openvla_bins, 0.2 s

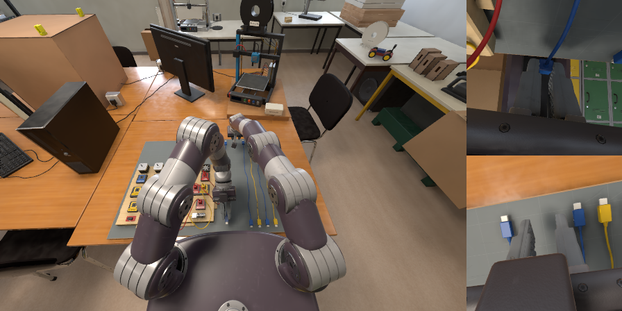R 15 -108 961, -2 20 98, 100 -3 2, 27. L -29 257 697, 8 99 12, 100 -7 -5, 14. Base. Camera 765, 0 -62 -79

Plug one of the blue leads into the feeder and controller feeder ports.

128 128 128 128 128 128 72 129 115 119 147 144 119 0 128 128 128
